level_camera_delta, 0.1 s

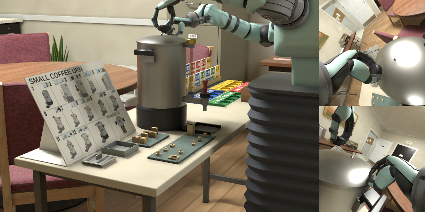R 36 208 1993, -45 79 -41, -87 -49 3, 0, tips 15 34 89, 17 43 91, 6 36 58. L 18 156 1860, 1 100 -2, 99 0 14, 29, tips 13 -18 104, 20 -60 105, 5 -60 105. Base. Camera 548, 0 24 97, 100 0 0

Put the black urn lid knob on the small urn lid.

R500502500500500500500t500500501i500499499m500500500 L494492543501488501485t501485497i499507498m500506498 B500500500
